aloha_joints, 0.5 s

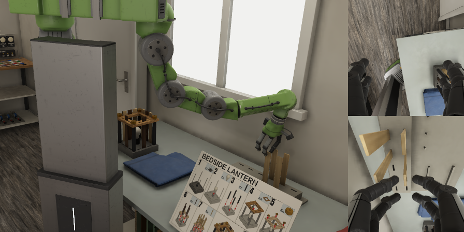R joints 62 19 40 40 146 132 -74, 371 -610 199, 16 20 -97, -84 55 -3, 22, tips 18 -19 147, 18 19 147, -18 19 146, -18 -18 147. L joints 30 -3 82 39 105 165 -147, 470 421 341, 0 -1 -100, 75 -66 0, 126, tips 18 74 147, 18 -74 147, -18 -74 147, -18 74 147. Torso joints 839. Base. Camera -1037 -604 826, 90 26 -34, 29 -95 4
[0.527, -0.056, 1.440, 0.678, 1.833, 2.880, -2.557, 1.00, 0.018, 0.074, 0.147, 0.018, -0.074, 0.147, -0.018, -0.074, 0.147, -0.018, 0.074, 0.147, 1.080, 0.333, 0.691, 0.705, 2.551, 2.300, -1.294, 0.18, 0.018, -0.019, 0.147, 0.018, 0.019, 0.147, -0.018, 0.019, 0.146, -0.018, -0.018, 0.147, 0.839, 0.000, 0.000, 0.000]

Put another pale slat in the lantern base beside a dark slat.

[0.527, -0.056, 1.439, 0.678, 1.833, 2.880, -2.557, 1.00, 0.018, 0.074, 0.147, 0.018, -0.074, 0.147, -0.018, -0.074, 0.147, -0.018, 0.074, 0.147, 1.080, 0.333, 0.692, 0.706, 2.551, 2.300, -1.294, 0.06, 0.018, -0.011, 0.147, 0.018, 0.011, 0.147, -0.018, 0.011, 0.147, -0.018, -0.010, 0.147, 0.839, 0.000, 0.000, 0.000]
